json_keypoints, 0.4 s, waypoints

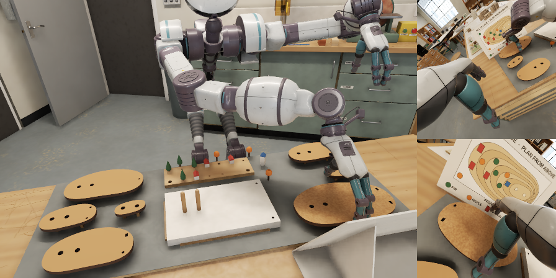R 964 214 839, 0 -1 -100, 100 -2 0, 119, tips 22 -33 141, 30 148 141, 6 149 142. L 605 475 1041, 0 0 -100, -100 0 0, 119, tips 21 14 152, 30 -130 154, 6 -130 154. Base. Camera 1500 -213 1393, -85 10 -51, 15 99 -6
{"right": {"points": [964.6, 215.1, 959.3, 894.5, 216.1, 839.6, 1033.5, 212.7, 839.0], "thumb": [21.7, -33.0, 140.6], "index": [30.1, 148.2, 141.0], "middle": [5.7, 149.0, 142.0]}, "left": {"points": [604.9, 474.0, 1160.7, 535.5, 474.7, 1040.7, 674.5, 474.4, 1040.8], "thumb": [21.4, 13.5, 151.9], "index": [29.9, -129.6, 153.6], "middle": [5.8, -130.1, 154.5]}, "base": [0.0, 0.0, 0.000]}

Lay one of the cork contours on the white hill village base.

{"right": {"points": [964.5, 213.9, 951.6, 895.1, 215.5, 831.6, 1034.0, 212.1, 831.7], "thumb": [21.6, -33.2, 140.5], "index": [30.2, 149.0, 141.3], "middle": [5.7, 149.2, 142.0]}, "left": {"points": [604.8, 473.6, 1161.0, 535.5, 474.2, 1040.9, 674.5, 474.0, 1041.1]}, "base": [0.1, 0.0, 0.000]}
